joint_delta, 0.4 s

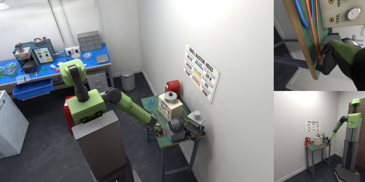R joints -32 34 83 -98 85, 10 -489 813, -73 7 -68, -11 -99 1, 3, tips 17 34 106, 19 59 108, 6 44 64, -11 42 57. Torso joints 859. Base. Camera -751 49 2131, 69 -33 -65, -49 -87 -7

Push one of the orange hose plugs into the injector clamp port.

R550513481493497497t501511494i500490495m500501498r500501498 B500500500
